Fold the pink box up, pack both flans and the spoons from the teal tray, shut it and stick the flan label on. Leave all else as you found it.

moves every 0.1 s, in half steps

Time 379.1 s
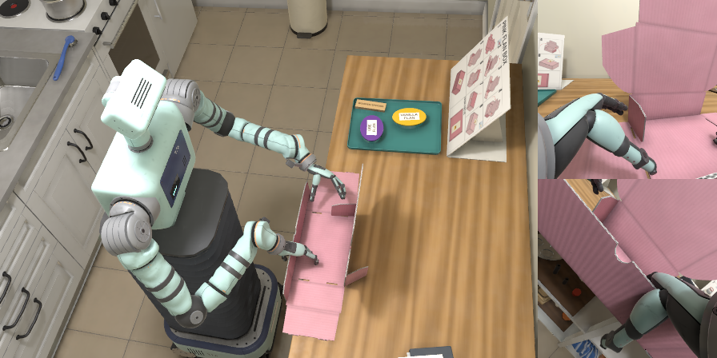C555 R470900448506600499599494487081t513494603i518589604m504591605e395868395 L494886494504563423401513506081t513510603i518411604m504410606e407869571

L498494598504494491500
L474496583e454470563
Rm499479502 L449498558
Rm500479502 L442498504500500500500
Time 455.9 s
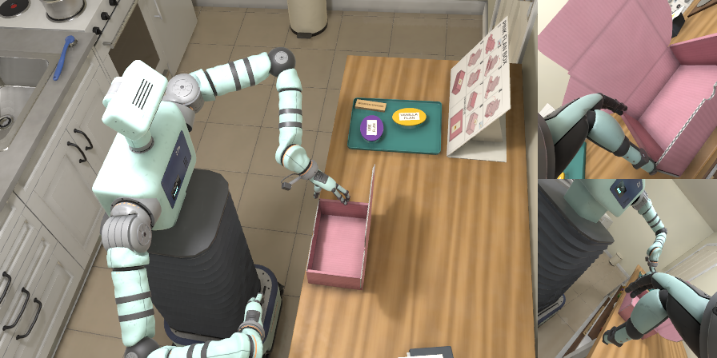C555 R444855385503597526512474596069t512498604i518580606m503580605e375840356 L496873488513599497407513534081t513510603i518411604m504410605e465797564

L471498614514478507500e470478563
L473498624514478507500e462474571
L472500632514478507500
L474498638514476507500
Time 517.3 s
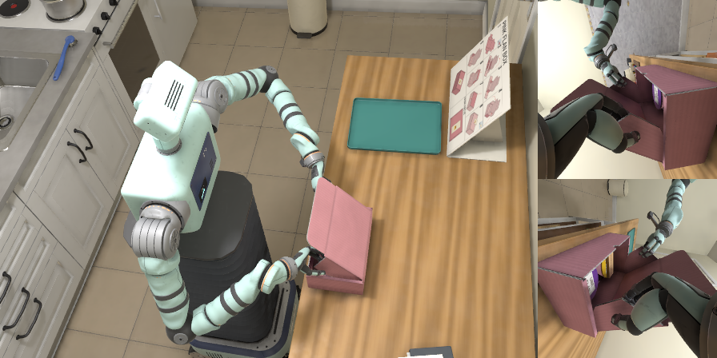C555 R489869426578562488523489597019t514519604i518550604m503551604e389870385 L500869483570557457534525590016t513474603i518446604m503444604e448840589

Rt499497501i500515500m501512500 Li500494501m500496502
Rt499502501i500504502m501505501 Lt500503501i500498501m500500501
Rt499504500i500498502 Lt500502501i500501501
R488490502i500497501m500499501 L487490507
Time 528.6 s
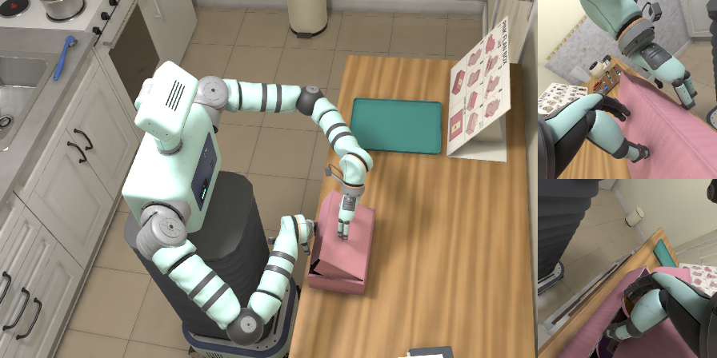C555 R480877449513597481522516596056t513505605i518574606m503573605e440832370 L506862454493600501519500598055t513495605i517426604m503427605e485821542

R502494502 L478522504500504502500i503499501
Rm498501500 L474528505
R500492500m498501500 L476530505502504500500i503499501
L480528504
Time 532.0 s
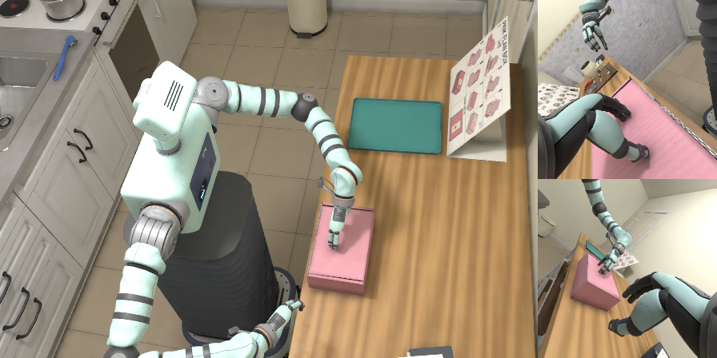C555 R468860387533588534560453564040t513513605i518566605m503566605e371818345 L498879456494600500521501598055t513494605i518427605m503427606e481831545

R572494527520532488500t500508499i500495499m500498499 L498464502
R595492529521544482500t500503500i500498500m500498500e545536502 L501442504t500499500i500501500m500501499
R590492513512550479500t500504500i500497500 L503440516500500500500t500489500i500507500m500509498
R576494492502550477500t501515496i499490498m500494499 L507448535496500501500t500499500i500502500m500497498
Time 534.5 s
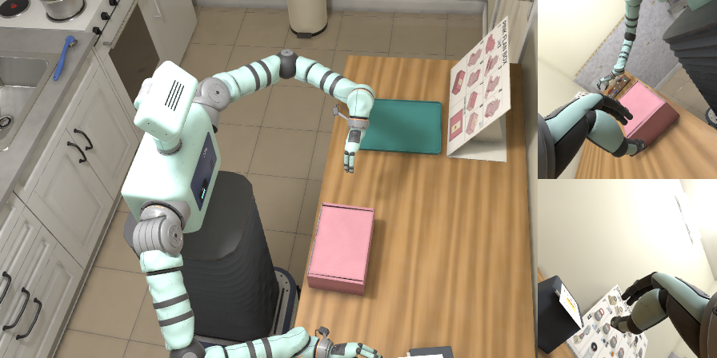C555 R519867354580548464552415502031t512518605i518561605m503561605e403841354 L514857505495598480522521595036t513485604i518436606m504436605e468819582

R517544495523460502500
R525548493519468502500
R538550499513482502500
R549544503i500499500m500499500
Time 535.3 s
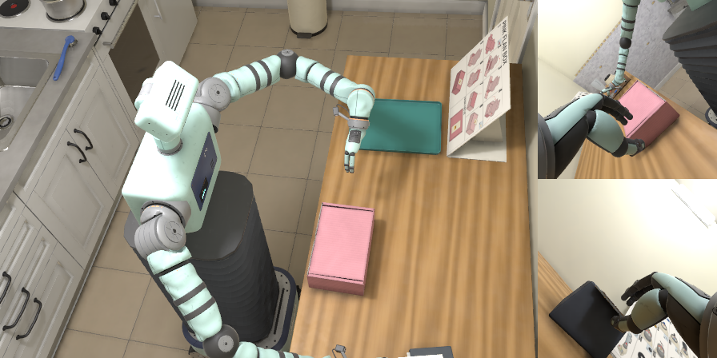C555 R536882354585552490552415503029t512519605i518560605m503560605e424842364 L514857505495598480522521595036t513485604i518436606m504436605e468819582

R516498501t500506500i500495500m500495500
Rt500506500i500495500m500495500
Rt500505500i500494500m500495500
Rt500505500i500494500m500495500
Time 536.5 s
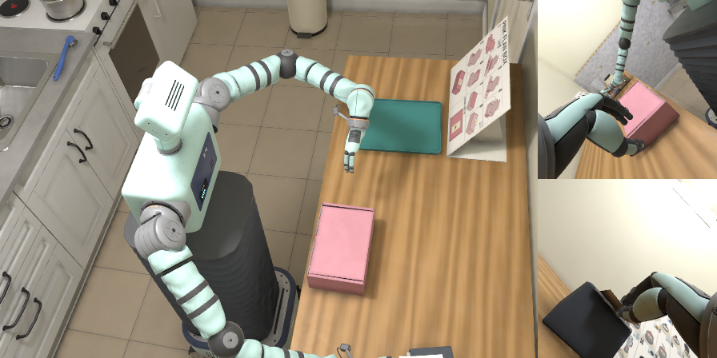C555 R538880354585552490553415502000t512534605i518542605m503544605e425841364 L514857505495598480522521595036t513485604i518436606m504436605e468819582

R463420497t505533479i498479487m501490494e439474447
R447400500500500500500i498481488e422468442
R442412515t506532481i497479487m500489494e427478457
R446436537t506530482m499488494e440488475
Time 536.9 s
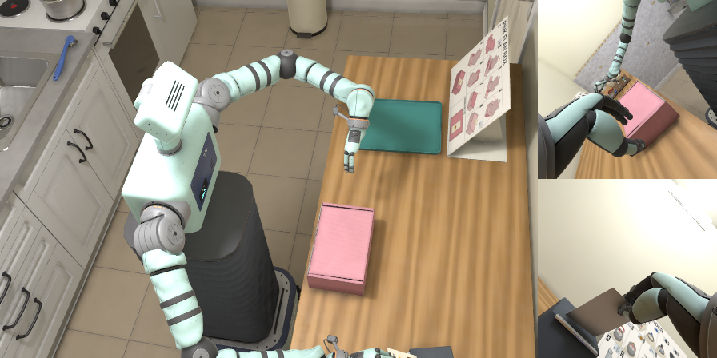C555 R528863355584553489553415502000t512537603i518542605m506545604e410836353 L514857505495598480522521595036t513485604i518436606m504436605e468819582

R456454569500502498500e462494485
R466464598500506498500e484496493
R472474617500508500500
R474478627500508500500
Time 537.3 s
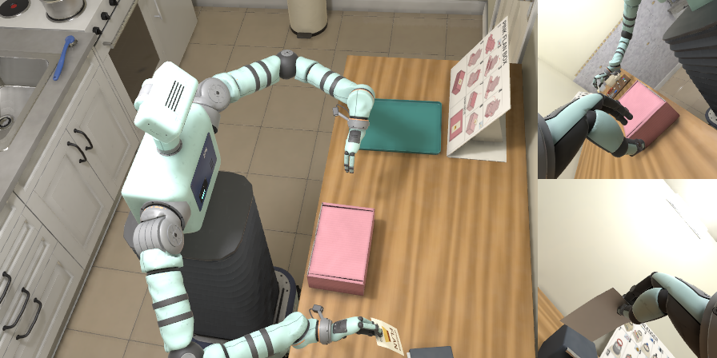C555 R520855374584552486553415500000t513536603i518542605m507545605e405835351 L514857505495598480522521595036t513485604i518436606m504436605e468820582

R474482629500506500500i497479488m497487493
R474484629500506500500
R471486624500506500500
R467488616500506500500
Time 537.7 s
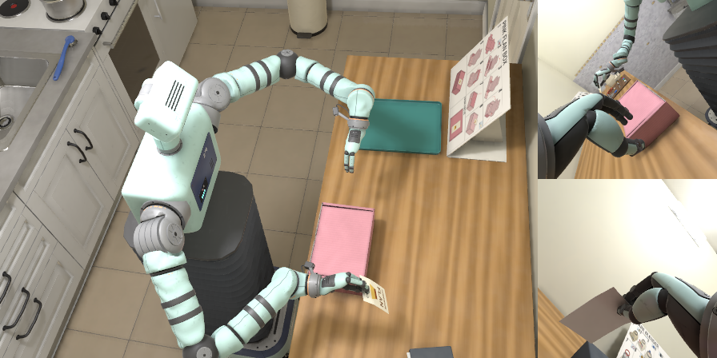C555 R515852402583553482553415497000t513536603i518542605m506544605e411845359 L514857505495598480522521595036t513485604i518436606m504436605e468819582

R467490612500506500500
R467490612500508498500
R467490612500508498500t506530482m498487492
R465492613500506500500
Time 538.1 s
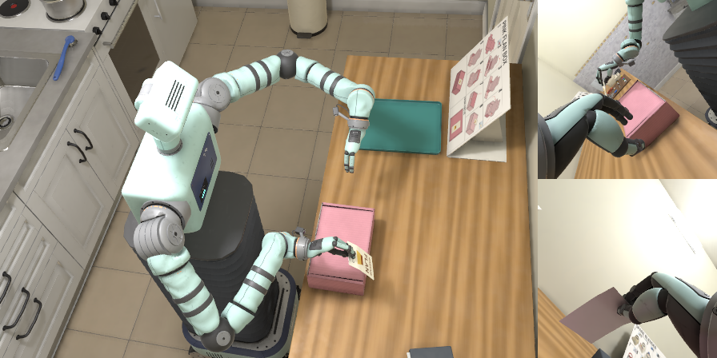C555 R508850427582552477552415494000t513536603i518542605m506545605e418859377 L514857505495598480522521595036t513485604i518436606m504436605e468819582

R465494613498506500500
R467494604500506500500
R480496563
R492498520t507530482i497478487m501488493
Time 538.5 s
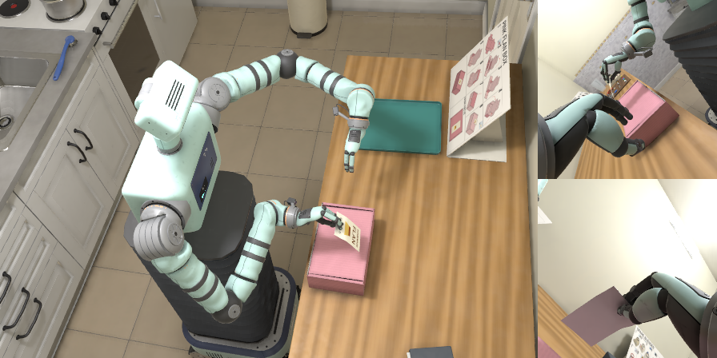C555 R501849448581553473552415492000t512537603i518542605m503544604e419869398 L514857506495598480522521595036t513485604i518436606m504436605e468819582

hold
R499498494500500500500
hold
R498502498 L498496492
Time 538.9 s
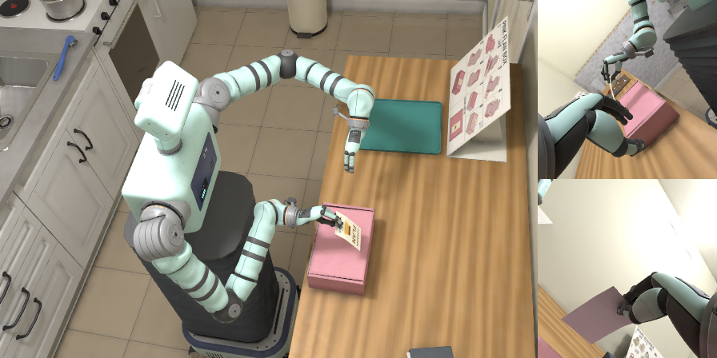C555 R502849448581553473552415492000t513536603i518542605m505544604e419869399 L514857505495598480522521595036t513485604i518436606m504436605e468820582

R504534497500508500500 L507498450504500499500
R505566493500516500500 L516502401507498497500
R485568497500512500500m499487492 L516508381509498496500
R462558503 L511510378509500496500
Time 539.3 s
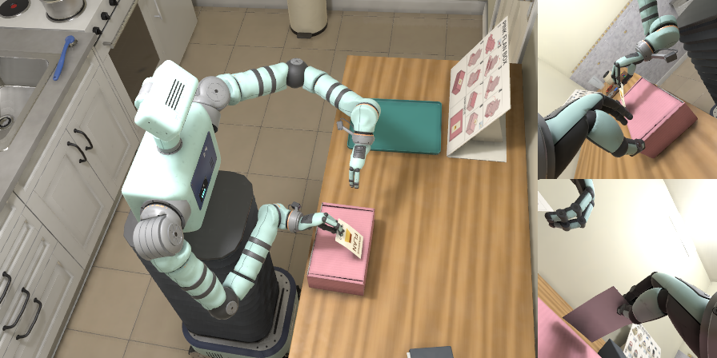C555 R502859447579552467552415488000t513536603i518542605m505544604e415871402 L517858492496599483521517596036t513485604i518436606m504436605e476821570

R456554506 L502512382509500496500
R463552507 L493514387511498496500
R474548505 L486520393511498496500
R486540503 L480528396509500496500
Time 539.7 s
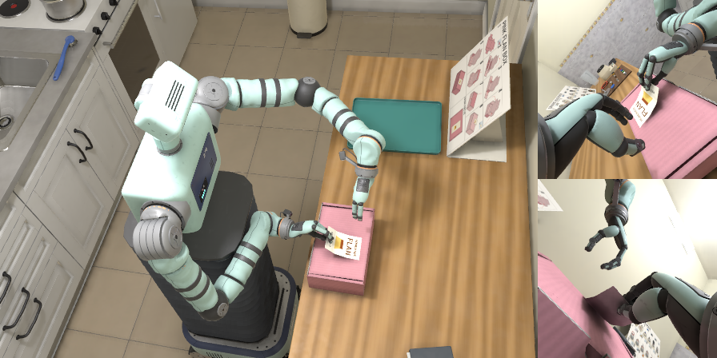C555 R494873449579552467551415488000t513536603i518542605m505544604e408874402 L517863464497600493521507597036t513485604i518436606m504436605e484821549

R494522501 L476540397509500496500
L476552405511500496500
Rt507529483 L483554442
L488552482
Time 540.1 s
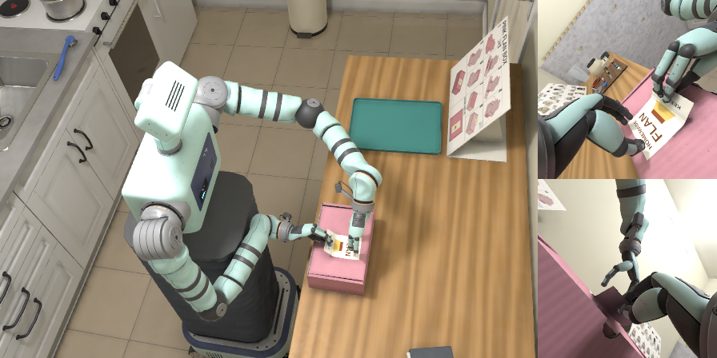C555 R493876449578552467552415488000t513536603i518542605m505544604e407874402 L513873446499600500522500597036t513485604i518436606m504436605e485824531

L492540500
L497524505
L499514504
Rt505523488i498483491m499489493
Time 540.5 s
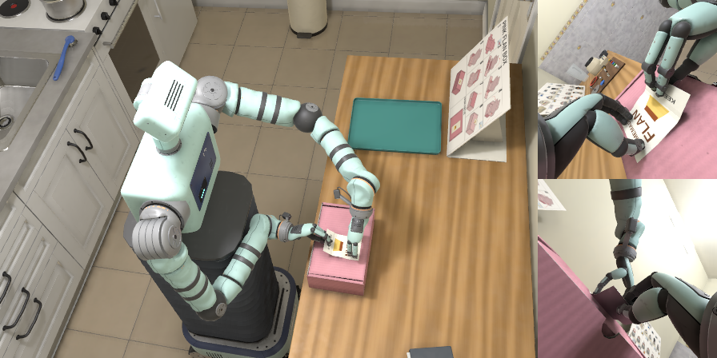C555 R493876449578552467552415488000t514536603i518542605m505544604e407874402 L512879445500600499522501598036t512484604i518436606m504436605e484827530

Rt502508497i499494498m499497498
Rt500499500i500501500m500501500 Li500501500
Rt500499500i501501500m501502500 Lt500501501m500500501
Rt500498500i500502500m501502500
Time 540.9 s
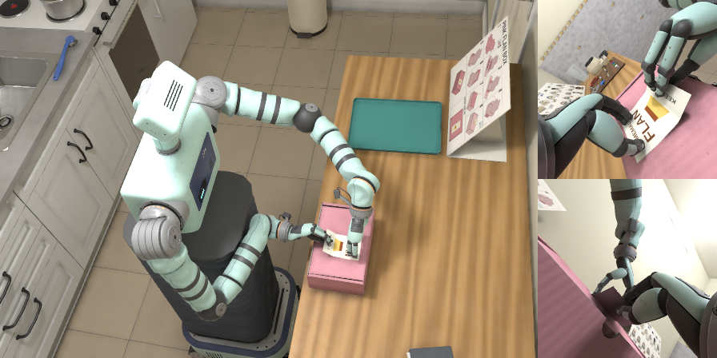C555 R493876449578552467552415488000t513534604i518544606m505545604e407874402 L512879445500600499522501598036t512485604i518436606m504436605e484827530

Rt500498500i500502500m501502500
Rt500494500i500507499m500506500 Li500501499
Rt500491501i500508500m499506501 Lm500500501
Rt500490501 Lt501501500
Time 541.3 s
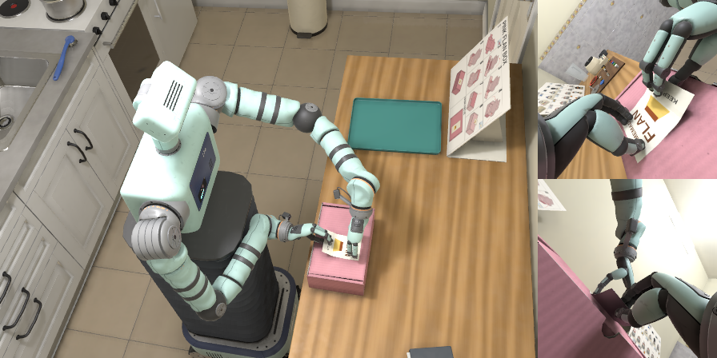C555 R493876449578552467552415488008t513529604i518549605m505550605e407874402 L512879445500600500522500598035t513485605i518437605m504436605e484827530

Rt500492500 Li500499500
Rt499494500m499502500
Rt499497500
Lt500501500m499500501
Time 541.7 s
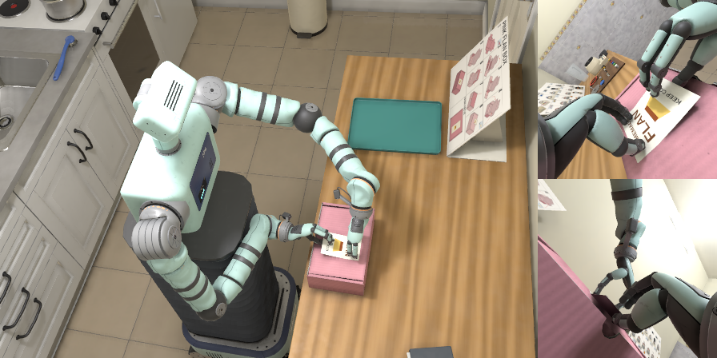C555 R493876449578552467552415488019t513522604i518553605m504553605e407874402 L512879445500600500522500598036t513485604i518436605m504436605e484827530

Rt499500500
Rt499501500
Rt499502500
R498498500t499502500 Lt501501501
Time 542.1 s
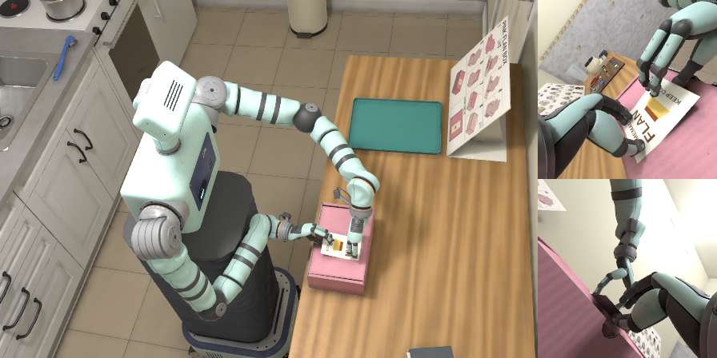C555 R493876449578552467552415488018t513522604i518553605m504553605e407874402 L512879445500600499522500597036t512485604i518436605m503436605e484827530

R492498502502500508500t499503500
R486498503505500517500 Lm500500502
R480496504506498521500
R477496506504498522500t499500500e488504502
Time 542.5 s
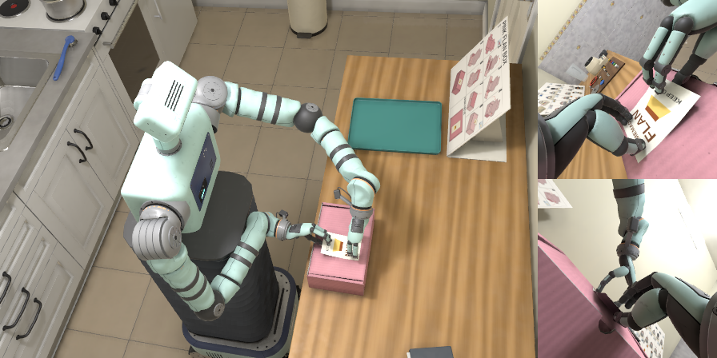C555 R490876449573561469560421486015t512525604i518553605m504553605e405875403 L512879445500600500522500597036t513485605i518436605m503437605e484827530

R481498506504500520500 Lt500502500
R485500505504500520500t501500500
R490498502502498512500 Lm500499501
R498498500
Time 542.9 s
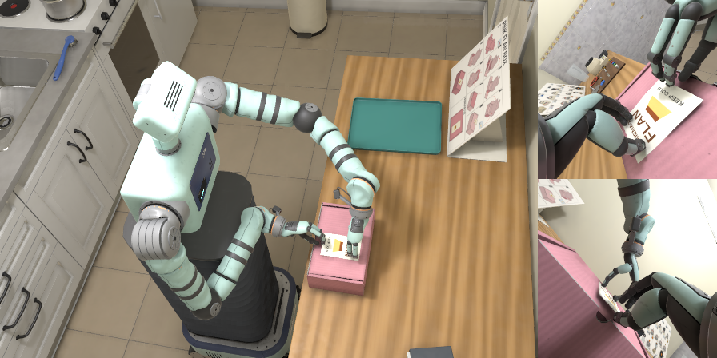C555 R486877450565571471570430485015t513525605i518553605m504553605e403875404 L512879445500600499522501598036t513485605i518436605m503437605e484827530

hold
Lm500498501
hold
hold
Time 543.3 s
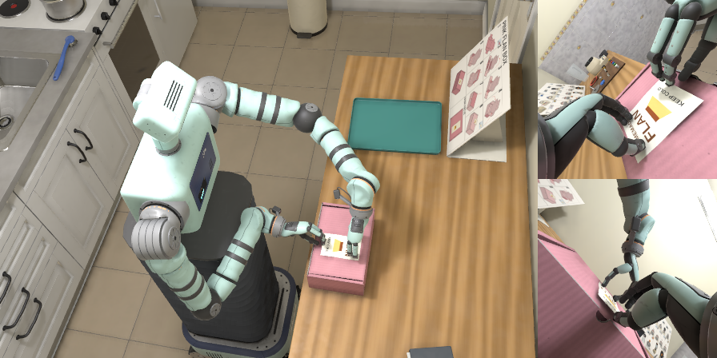C555 R486877450565571472570430485015t513525605i518553605m504553605e403875403 L512879445500600499522501598036t513485604i518436605m503437605e484827530

Lm500498502
R502498500
hold
Lt499502501
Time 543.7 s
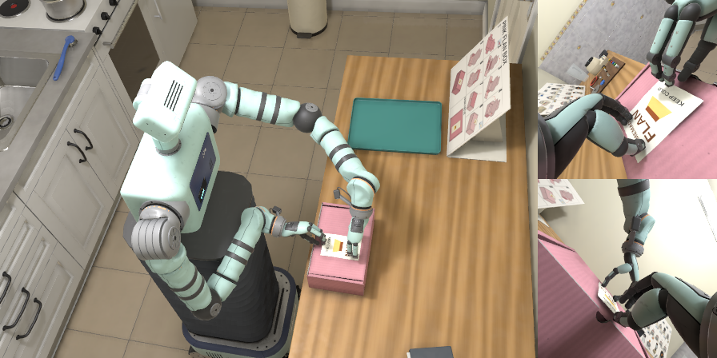C555 R487877450565571471570430485015t513525605i518553605m504553605e403875403 L512879445500600499522501598036t513485605i518436605m503437605e484827530

hold
hold
R482480481500486500500t500495500i500506500m500505500 L498514502t499502500
R468466459500470502500t500497500i500503500m500503500 L498512502
R476468437505460505500t500493500i500508500m500507500 L496502503m500498501
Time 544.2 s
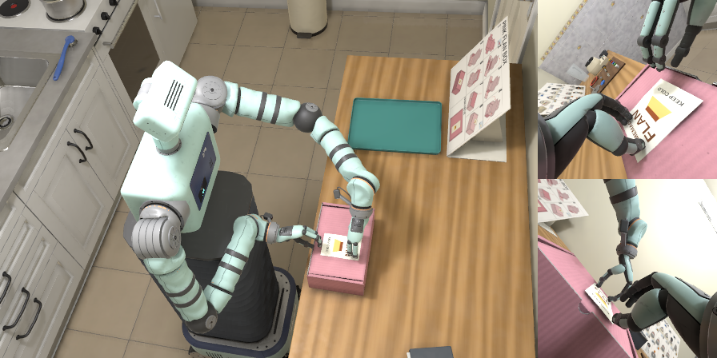C555 R483873445567572482572431495022t513522605i518557606m504557605e401873393 L512879445500600499522501598036t513485605i518436605m503436606e484827530

R489476421507458507500t500498500i500502500m500502500 L491490504t499503500
R499480409510456510500t500493500i500506500m500506500 L471490506t500501500
R500480402511458514500t500498500i500501500m500501500 L455494511t500499500m500500499
R495480401509464517500t500493500i500506500m500506500 L463506511m500501499
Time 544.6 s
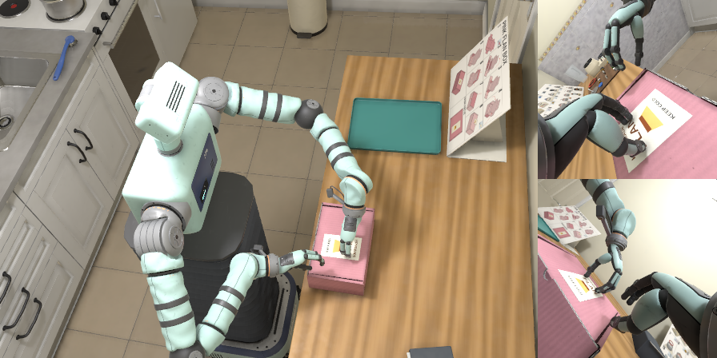C555 R482869425563578508576437514032t513517605i518561606m504561605e401846357 L506878447500600500522500598038t512486605i518436605m503435606e484828535

R496480403507470515500t500498500i500501500m500501500 L483514507500500500500
R498482403503476514500t500493500i500506500m500507500 L493512503m500501500
R499484400498480513500t500499500i500501500m500502500 L496508503t501499500
R501486400494482513500t500494500i500507500m500507500 L497498505
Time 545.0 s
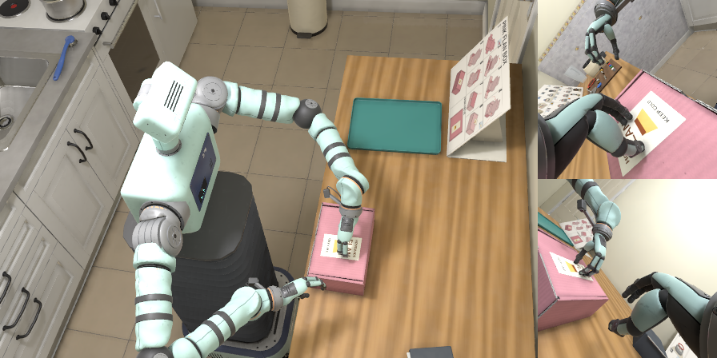C555 R481866403552583519579445528041t513513605i518566606m504566605e392816343 L505879447500600500522500598037t511486605i518436605m503436605e483828535

R501488408492486514500t500490500i500511500m500510500 L491488506t503499500e499504504
R498490445496494509500t500484500i500516500m500515500 L473486507m501500500
R495494485t500482499i500517499m500517500 L460492512t501500500
R496496501t500485498i500513498m500514500 L467508510
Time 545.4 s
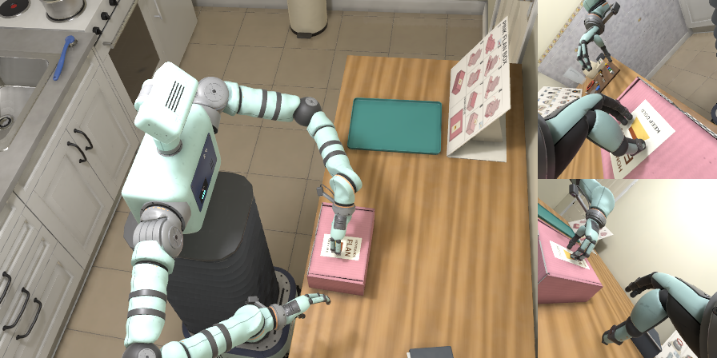C555 R481865393546586519580450532076t513495604i518585605m504584606e387805342 L499878448500600500522500598036t513485605i518436605m504436605e483829539

L483518505500500500500t499500500
L496512503
Rt500499500 L498504502
L498496502m499500501
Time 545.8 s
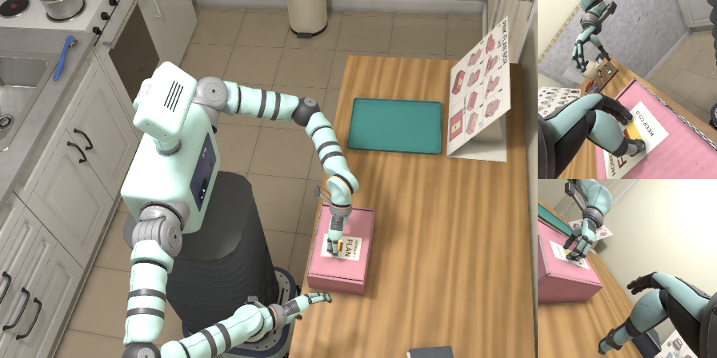C555 R481865393546586519580450532081t513489603i518589604m504589605e387805342 L498879448500600500522500598036t512485605i518436605m504437605e482831540

L493486505
L475484509
L460492512
L467508508
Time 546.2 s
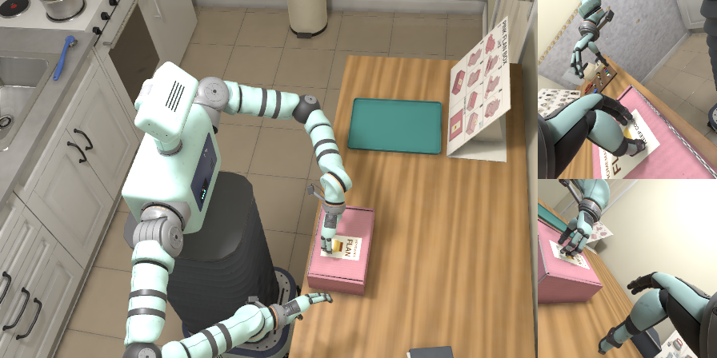C555 R481865393546586519580450532081t513490603i518589604m504589605e387805342 L492878450500600500522500598036t512485605i518436605m503436606e482830542

L485518505
L494512503
L498506502m501499500
hold
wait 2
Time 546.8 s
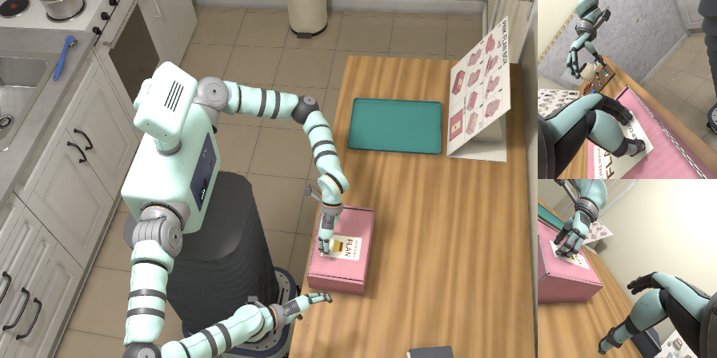C555 R481865393547586519580450532081t513490603i518589604m504589605e387805342 L491879450500600500522500598036t512485604i518436605m503437605e481832543

Lt501500500
hold
R499496504
Lm500498501
hold
Lt501499500
hold
L498488502t501506500i500494501m501491502
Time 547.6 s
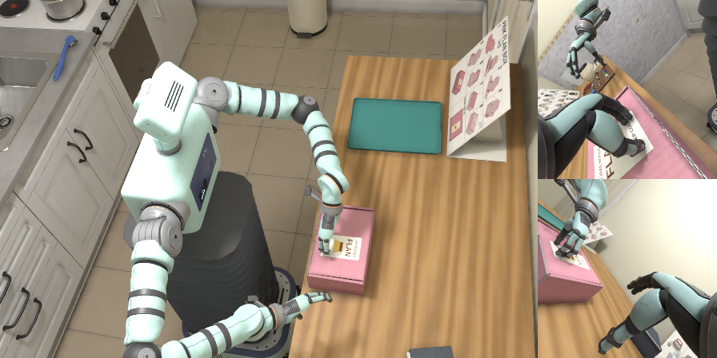C555 R481865393547586519580450532081t513490603i518589604m504589605e388805342 L491879450500600500522500598036t513485604i518436605m503437605e481832543

L498456502t501514500i500488501m501483501
L503432514t500506500i500495500m500493500
L505434538498500500500t499507500i500494500m499495499
L511442569494502501500t499508500i500491500m499494500
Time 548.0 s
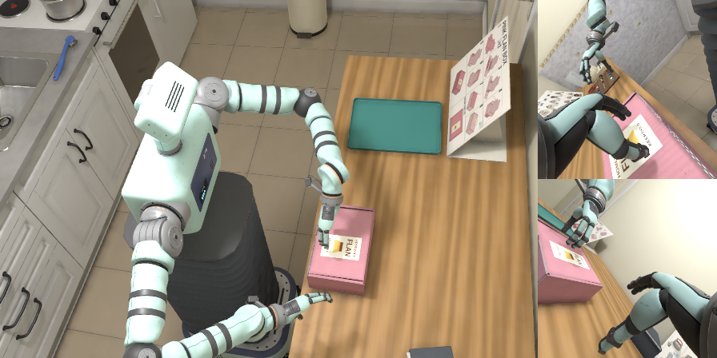C555 R481865393546586519580450532081t513490603i518589604m504589605e388805342 L492868453500600500522500598055t513494605i518428606m504425606e483826547

L520448602491504504500t500514500i500485500m500488500
L526454625489504504500t500515498i500488498m500486499
L528462635489504504500t500510498i500491498
L526472636489504504500
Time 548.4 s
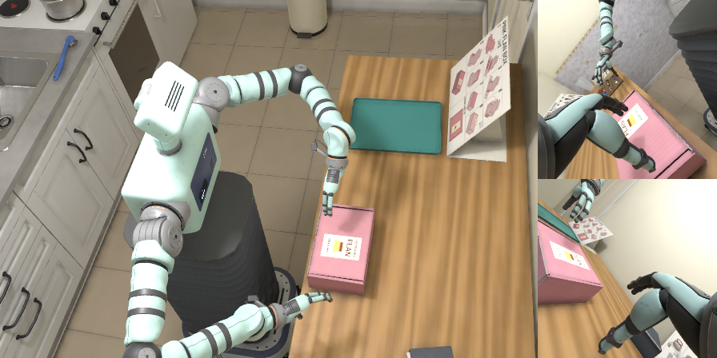C555 R481865394547586519580450532081t513490603i518589604m504589605e388805342 L498858478498600491524509597081t513510603i518413604m503411605e476821570

L525480632489502504500
L519486629491502504500
L508490625493502503500
L498494625493502503500
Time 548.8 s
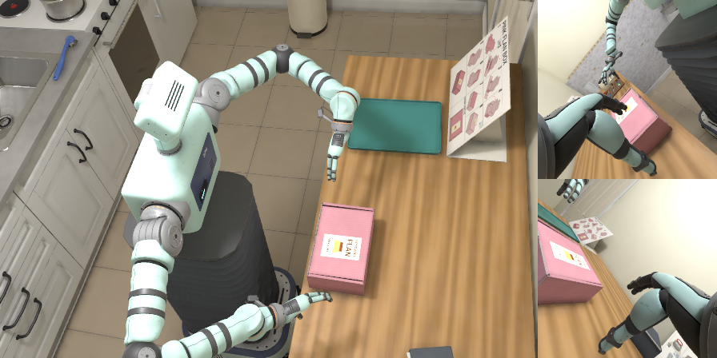C555 R481865394547586519580450532081t513490603i518589604m504589605e387805342 L502855506496599483525517595081t512511603i518410604m503410605e463816589

L488496629491504504500
L480496630491502504500
L474496629493502503500
L478496600494502503500
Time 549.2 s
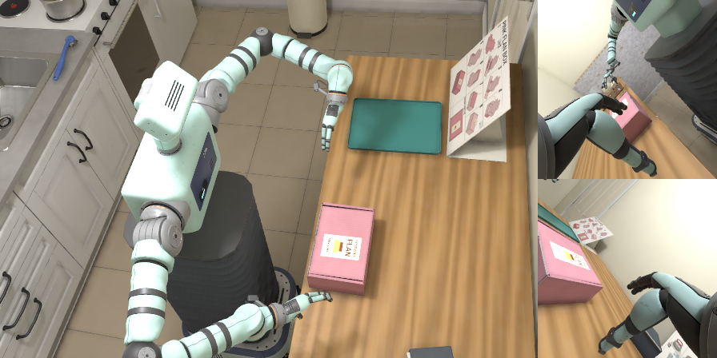C555 R481865394547586519580450533081t513490603i518589604m504589605e388805342 L499855530494597477526524594081t512512603i518410604m503409605e447808601

L489498547
hold
hold
R498498498
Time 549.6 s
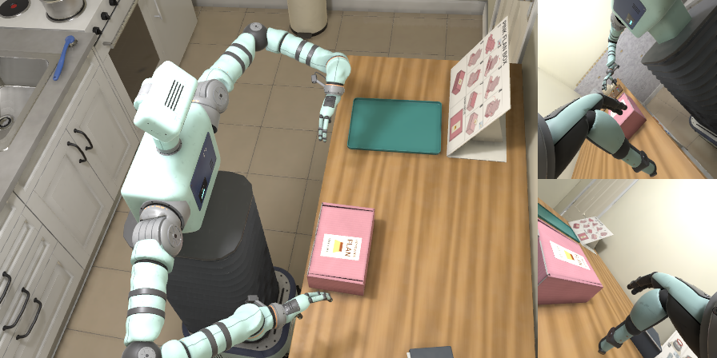C555 R481865394546587519580450533081t513490603i518589604m504589605e388805342 L497855540493597475526526593081t512512603i518410604m503410605e445806603

hold
hold
hold
hold
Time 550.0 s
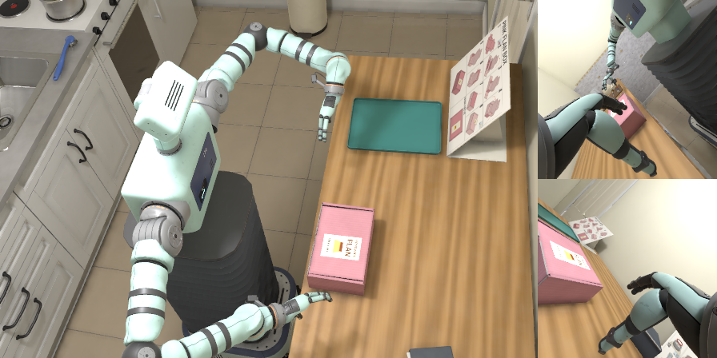C555 R481865394547586519580450533081t513490603i518589604m504589605e387805342 L497855540493597475526526593081t512512603i518410604m503410605e445806603

L498498500
hold
hold
L496496501
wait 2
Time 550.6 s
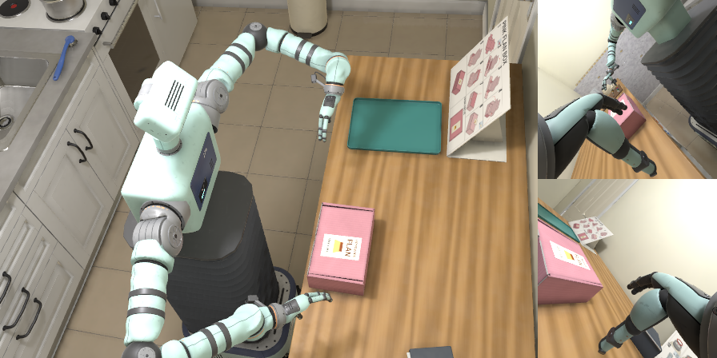C555 R481865394546586519580450532081t513490603i518589604m504589605e387805342 L497855540493597475526526593081t512512603i518410604m503410605e444806603

hold
hold
hold
hold
